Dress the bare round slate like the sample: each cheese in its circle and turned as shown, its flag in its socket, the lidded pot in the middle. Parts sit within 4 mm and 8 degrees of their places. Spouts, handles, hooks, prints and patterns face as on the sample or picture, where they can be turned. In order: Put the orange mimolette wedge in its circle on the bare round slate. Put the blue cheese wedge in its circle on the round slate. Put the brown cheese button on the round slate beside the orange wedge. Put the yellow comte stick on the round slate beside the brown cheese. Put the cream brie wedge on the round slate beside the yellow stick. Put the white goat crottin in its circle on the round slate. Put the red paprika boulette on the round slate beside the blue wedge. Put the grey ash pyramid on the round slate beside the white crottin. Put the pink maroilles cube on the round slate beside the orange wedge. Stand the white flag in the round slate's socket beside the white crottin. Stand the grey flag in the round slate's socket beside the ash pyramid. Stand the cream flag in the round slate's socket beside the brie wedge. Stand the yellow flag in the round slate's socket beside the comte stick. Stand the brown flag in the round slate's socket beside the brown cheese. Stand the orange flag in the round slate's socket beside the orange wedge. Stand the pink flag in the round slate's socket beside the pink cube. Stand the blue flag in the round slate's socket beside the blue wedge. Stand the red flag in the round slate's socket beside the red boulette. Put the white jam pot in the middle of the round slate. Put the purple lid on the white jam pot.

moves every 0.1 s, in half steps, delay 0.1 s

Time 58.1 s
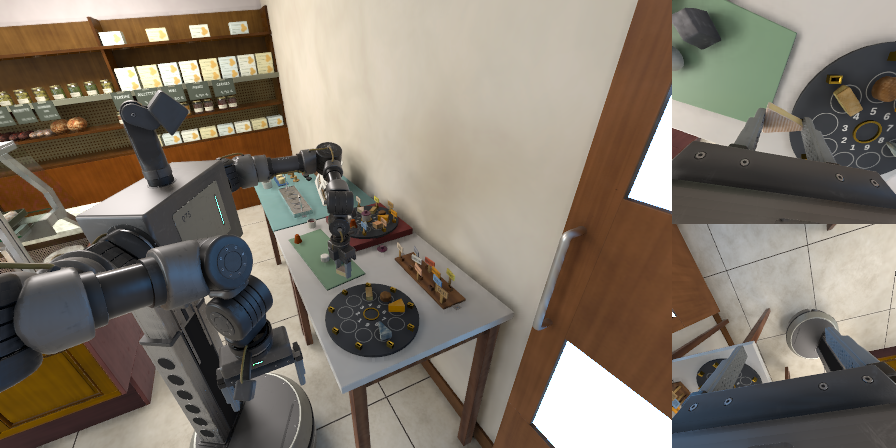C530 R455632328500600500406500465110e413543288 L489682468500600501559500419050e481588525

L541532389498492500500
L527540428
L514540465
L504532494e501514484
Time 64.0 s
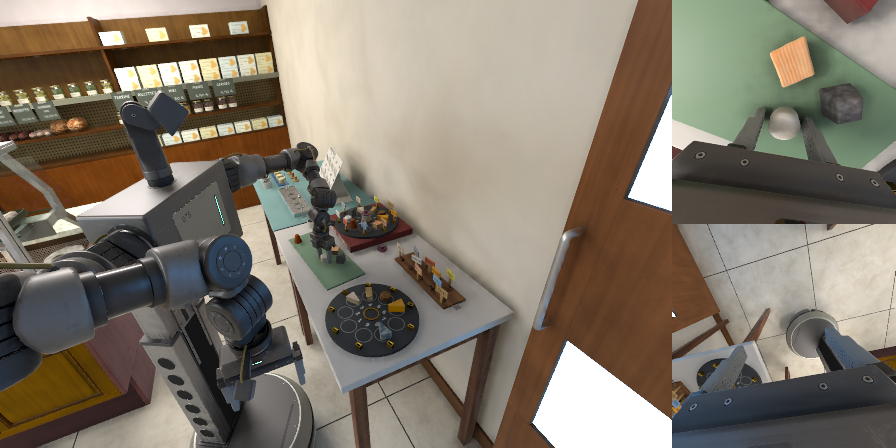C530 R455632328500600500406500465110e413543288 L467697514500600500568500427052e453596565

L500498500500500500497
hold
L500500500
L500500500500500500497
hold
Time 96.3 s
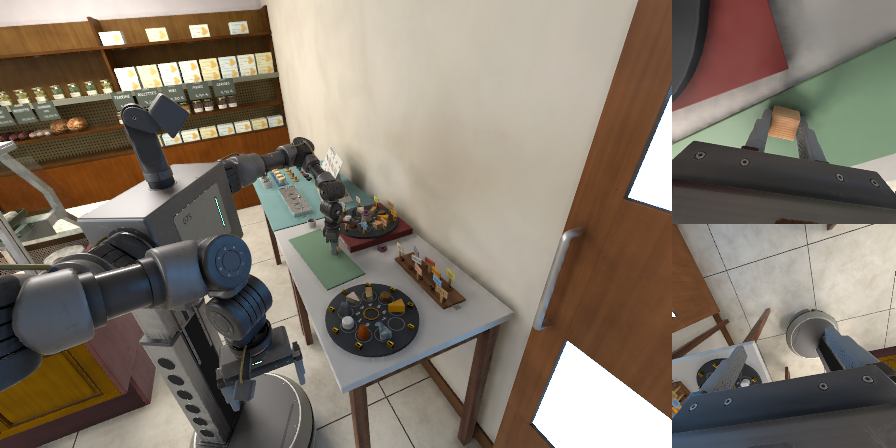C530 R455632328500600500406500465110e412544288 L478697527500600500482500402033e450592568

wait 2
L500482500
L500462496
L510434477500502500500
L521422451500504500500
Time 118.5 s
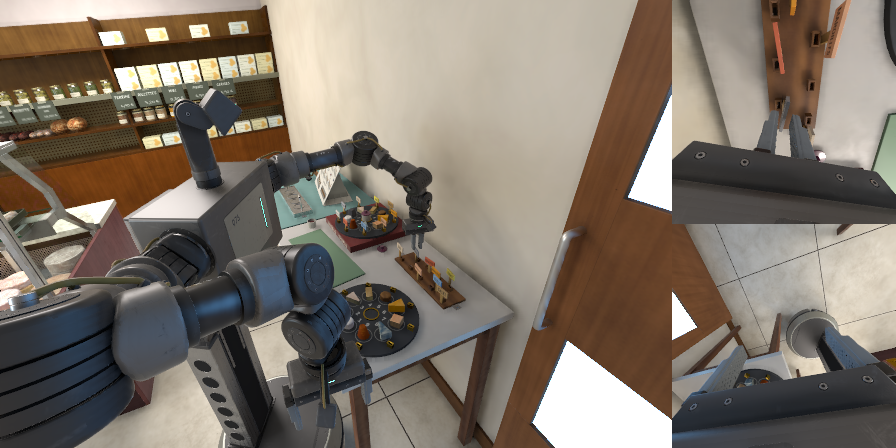C530 R485632318500600500405500470110e440544280 L562681501500600500401500487017e515582526

L498522500
L500512500
hold
hold
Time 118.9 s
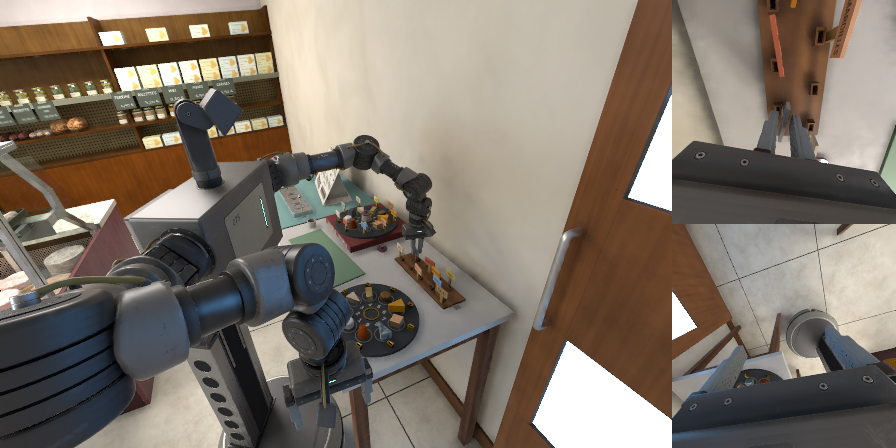C530 R485632318500600500405500470110e440544280 L562686501500600500401500487017e515585526

hold
L500498500500500500493
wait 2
L500500500500500500495
L500500500500500500497
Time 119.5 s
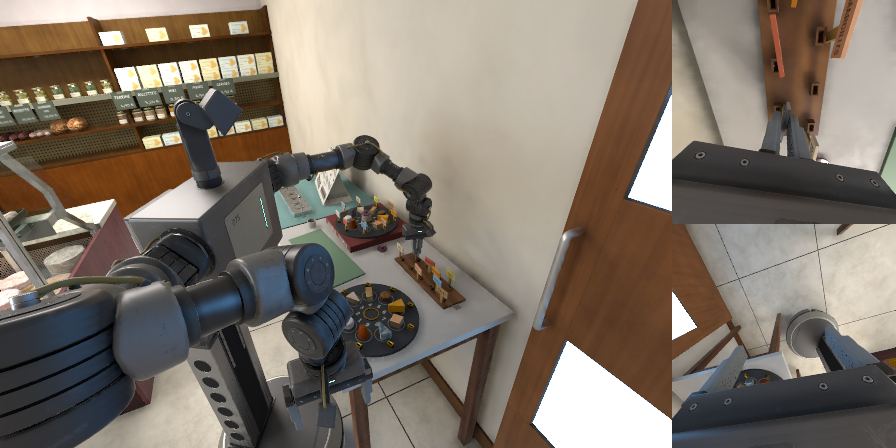C530 R485632318500600500405500470110e440544280 L562686501500600500401500487010e515585525

L500500500500500500497
hold
hold
L498500500500500500497
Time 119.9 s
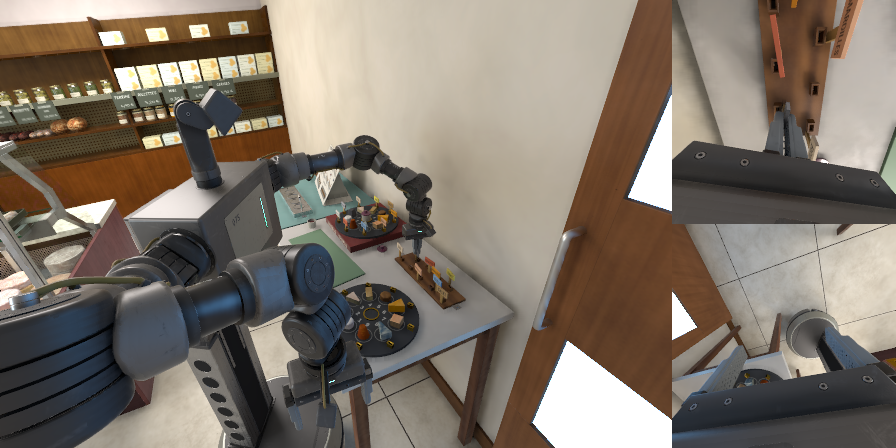C530 R485632318500600500405500470110e440544280 L562686500500600500401500487004e515585525

hold
hold
L500500502500500500504
hold
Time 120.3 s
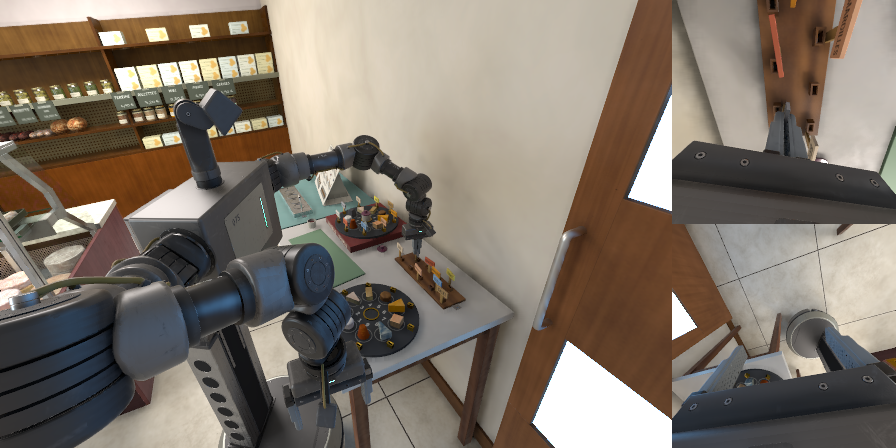C530 R485632318500600500405500470110e440544280 L562686500500600500401500487004e515585526

hold
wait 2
L500484500
L496466496
L475444480500498500500
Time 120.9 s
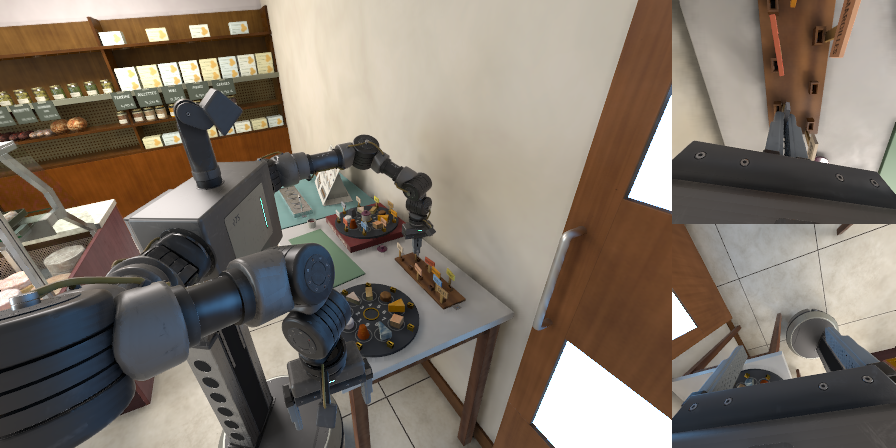C530 R485632318500600500405500470110e440544280 L562685501500600500401500487004e515585526

L448434462500494500500
L418448440500488500500
L397470427500484500500
L385490420500478502500
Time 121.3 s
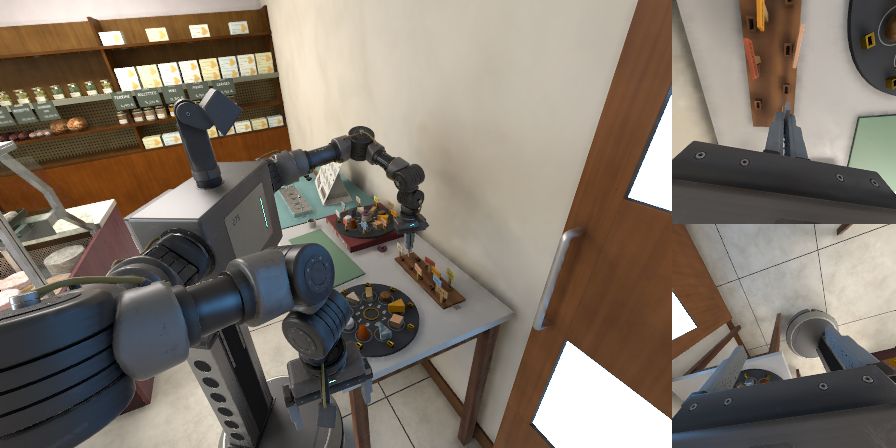C530 R485632318500600500405500470110e440544280 L550674492501600500402501481004e512578531

L385498418500474502500e507498486
L385502416500468502500e516500471
L383500416500464502500e521504457
L381500416498460502500e526508446
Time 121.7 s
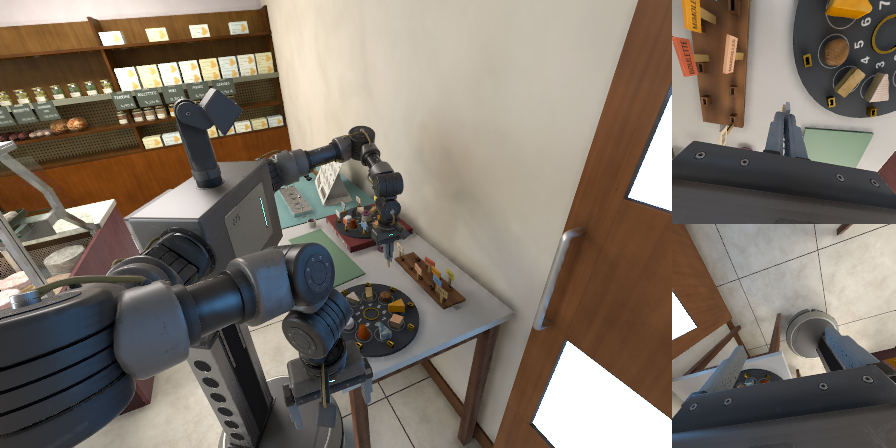C530 R485632318500600500405500470110e440544280 L525673474500600500408501460004e514577527

L381500416500460502500e533508424
L383500416500460502500e537506400
L383502416500464502500e536508380
L385500416500470500500e532488354
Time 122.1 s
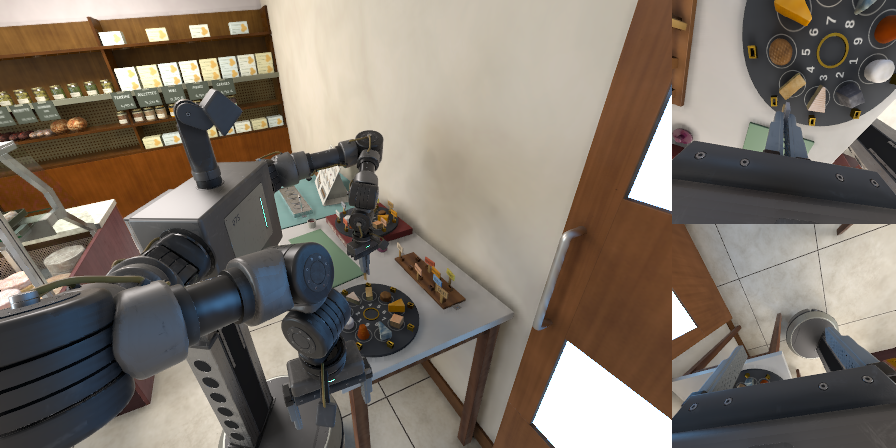C530 R485632319500600500405500470110e440544280 L504673460500600500420500440004e519578515

L385502416500474500500e521484329
L391510423500478500500e508496324
L400518431500482502500
L429524451
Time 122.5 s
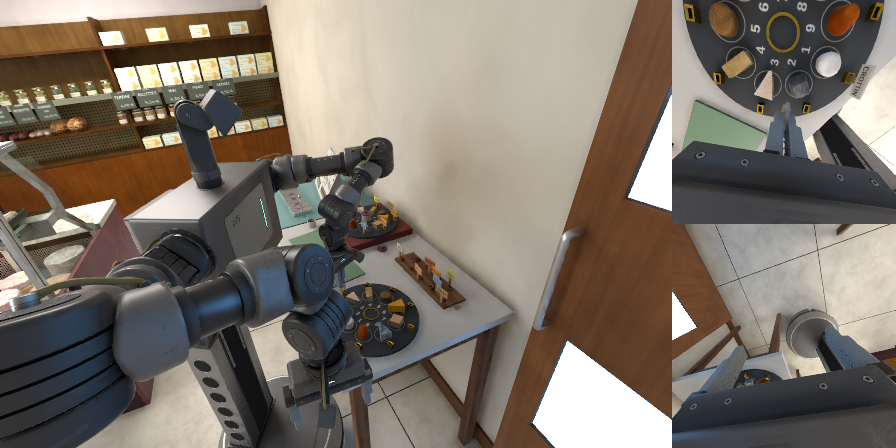C530 R485632318500600500405500470110e440544280 L483674444501600500431501427004e523577483

L460528473
L485524491498498500500
L496518500
L502512502500498500500
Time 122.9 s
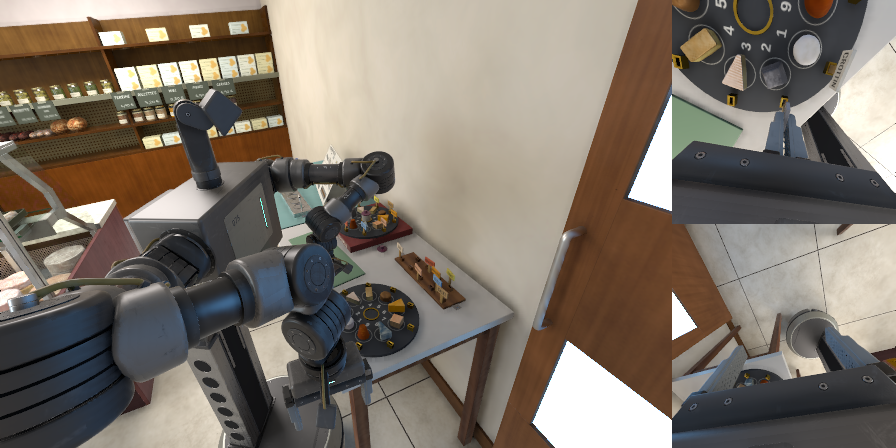C530 R485632318500600500405500470110e440544280 L475679438500600500434500425004e522583466

L502506500
L500502498
hold
hold
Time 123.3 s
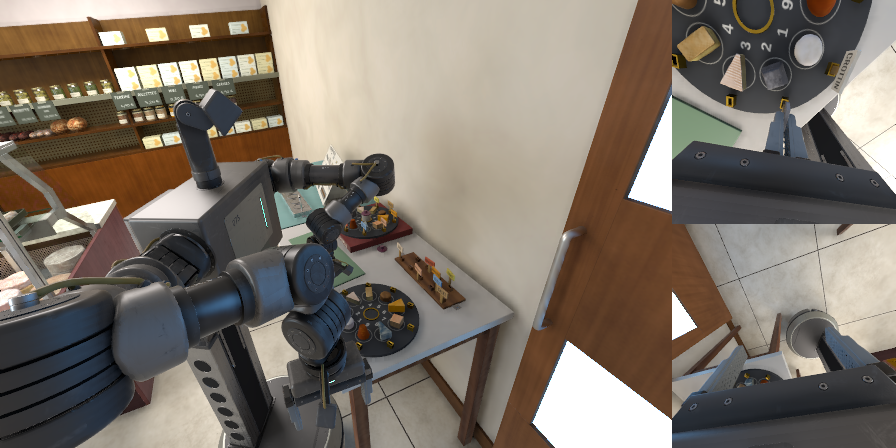C530 R485632318500600500405500470110e440544280 L475680438500600500434500425004e522585466

hold
L502502500
L502506498
L502510496
L500512498
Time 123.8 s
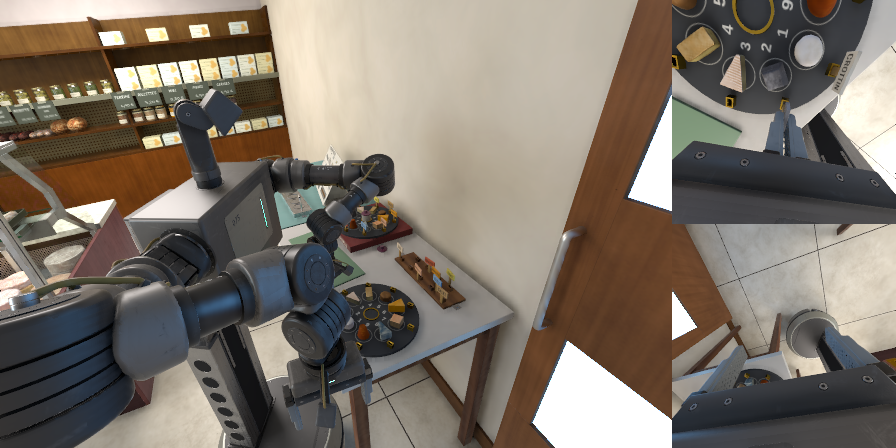C530 R485632318500600500405500470110e440544280 L475681438500600500434500425004e522586467

L500512500
L500512500
L500514500
L500514500
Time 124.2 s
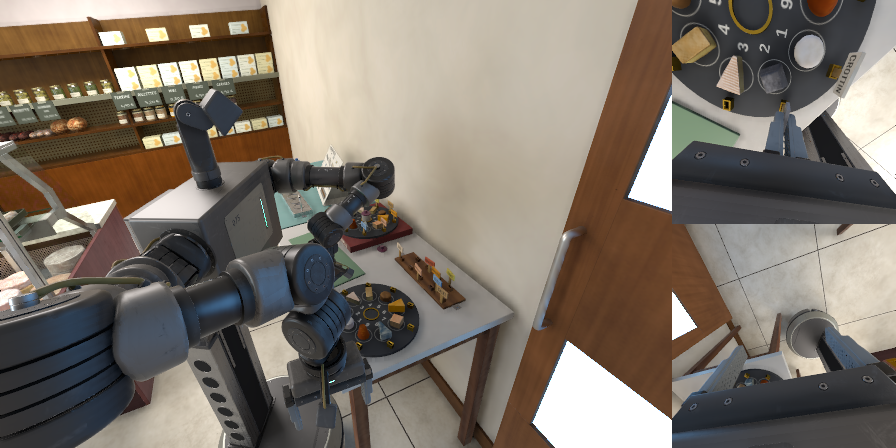C530 R485632318500600500405500470110e440544280 L475683438500600500434500425004e522588467

L500512500
L500510500
hold
hold
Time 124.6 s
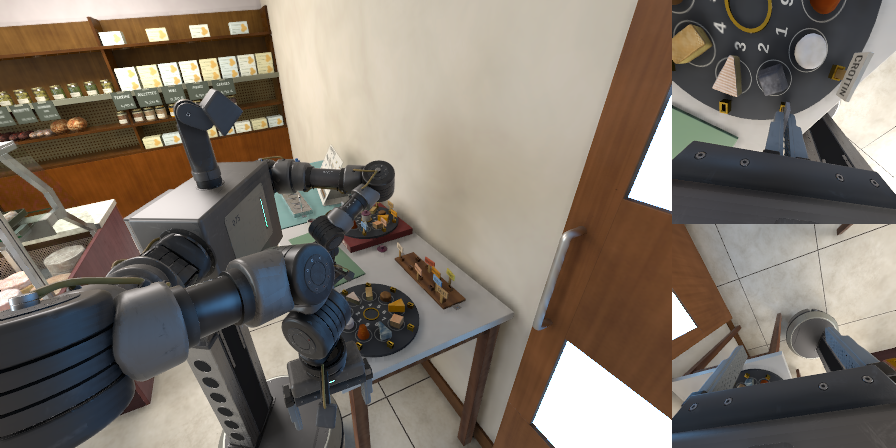C530 R485632318500600500405500470110e440544280 L475686438500600500434500425004e522591467

L500502500500500500513
hold
hold
hold
hold
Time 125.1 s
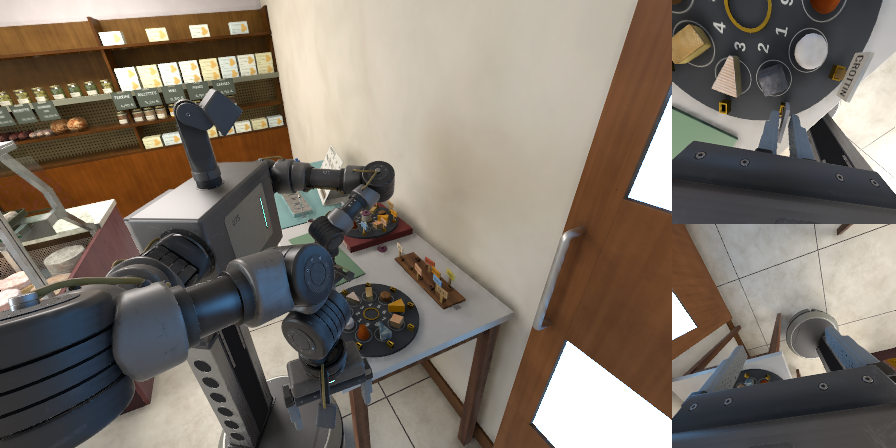C530 R485632318500600500405500470110e440544280 L475686438500600500434500425017e522591467

hold
hold
L500484500
L502464504
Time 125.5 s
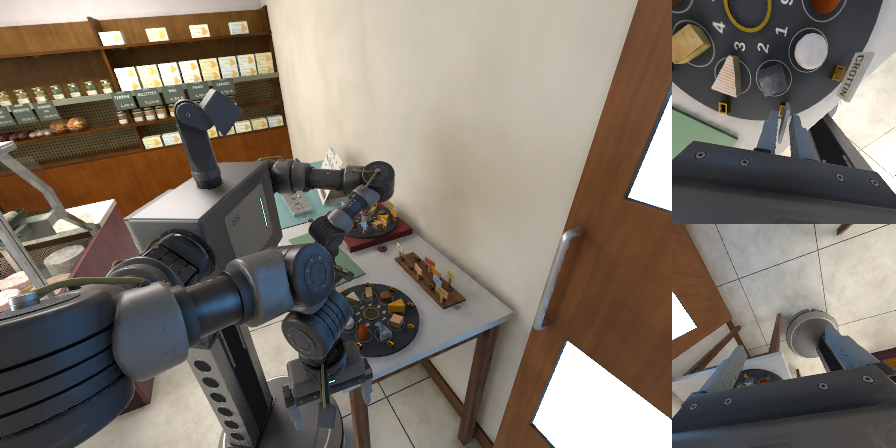C530 R485632318500600500405500470110e440544280 L475686438500600500434500425017e522591467

L515436515500504500500
L532422534500506500500
L560438560500510500500
L583470586500514500500e503464667
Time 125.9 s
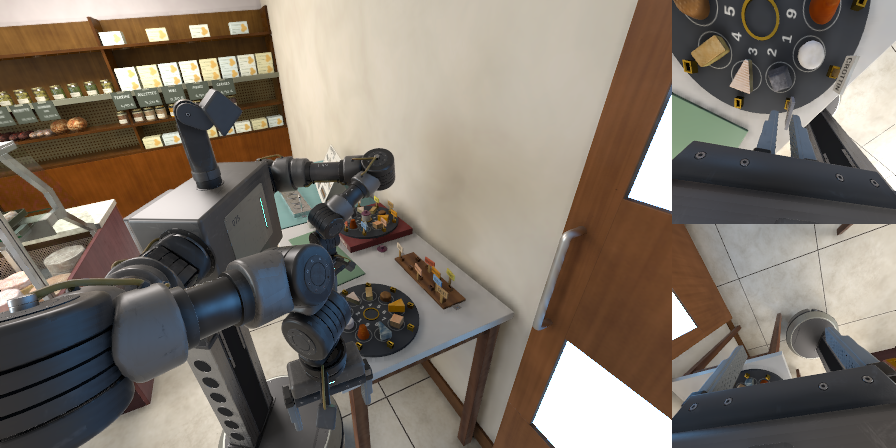C530 R485632318500600500405500470110e440544280 L478675441500600500433500426017e523580472

L598494599500518500500e490488684
L600500601500522500500e474494677
L598500599500526500500e461496662
L596498597500530500500e452496643
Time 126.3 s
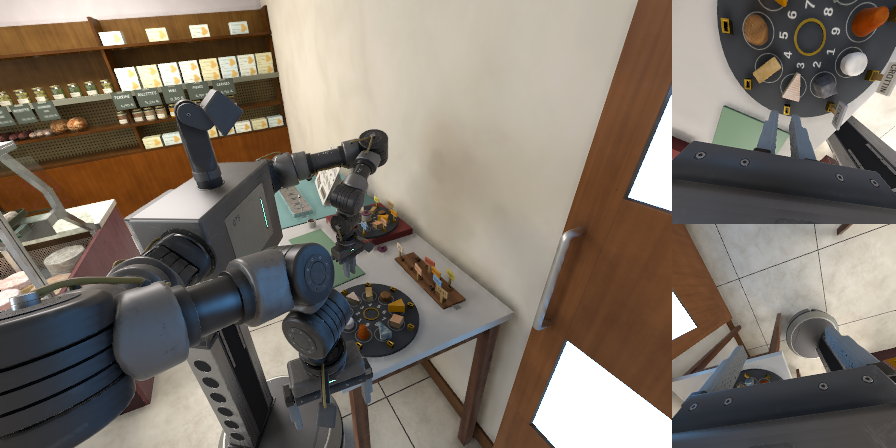C530 R485632319500600500405500470110e440544280 L496672459500600500425500434017e521575506

L598498597500532500500e448498623
L600498599500532500500e449498603
L600500601502530498500e454500583
L600500599502528498500e462496564
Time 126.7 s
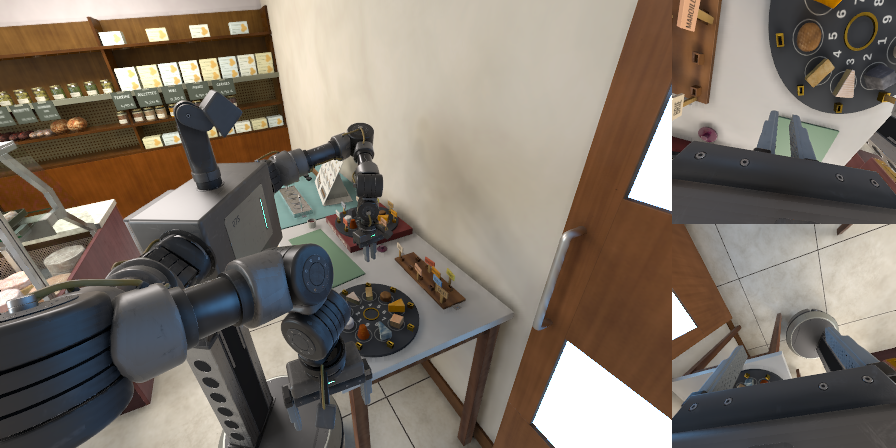C530 R485632318500600500405500470110e440544280 L516671478499600499413499451017e511574532

L598500597500524498500e469500546
L598500595500520500500e478500533
L592506590500516498500e489504515
L583514582502512498500
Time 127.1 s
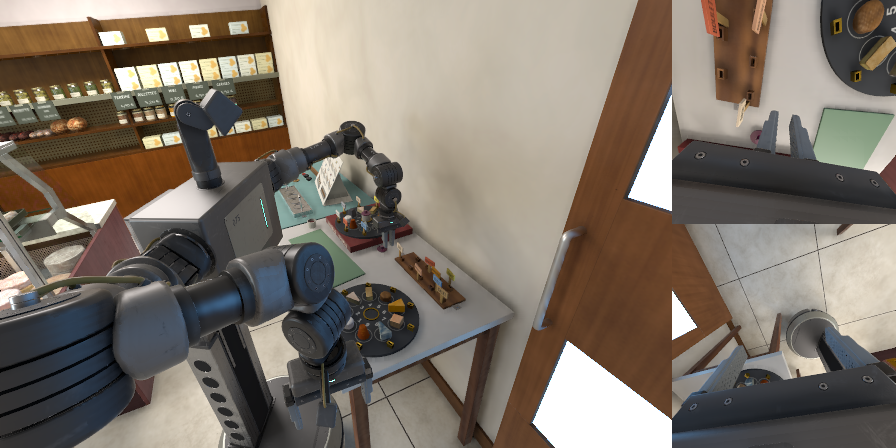C530 R485632318500600500405500470110e440544280 L535671497499600499406499466017e505574542

L557524554502508498500
L528530526
L508528507
L502518498
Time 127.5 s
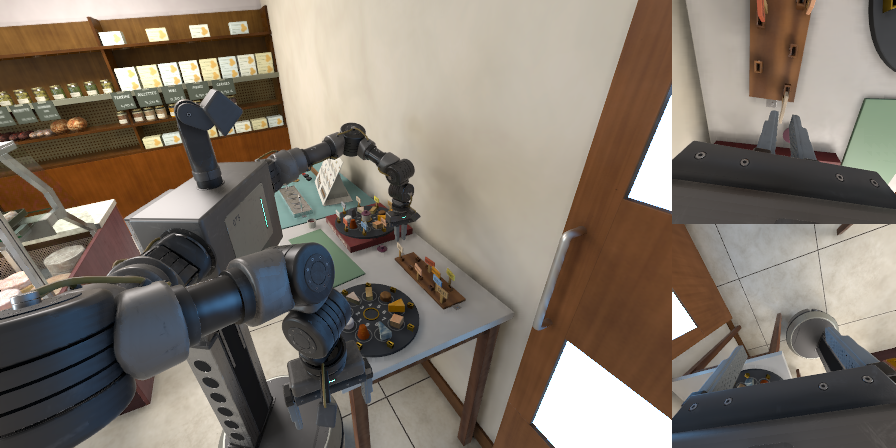C530 R485632319500600500405500470110e440544280 L548676510500600500404499471017e505578542

L498512498
L500508498
hold
hold
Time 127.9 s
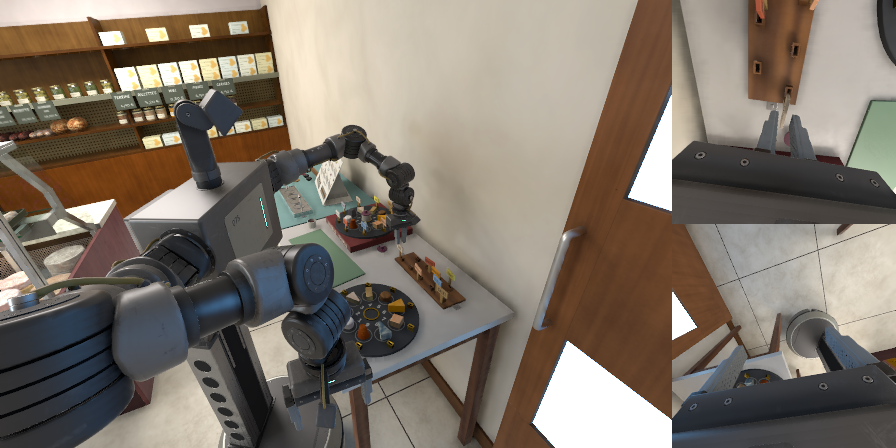C530 R485632318500600500405500470110e440544280 L547678510500600500404500471017e505579542

hold
hold
L498506500
L498514500
L498528500
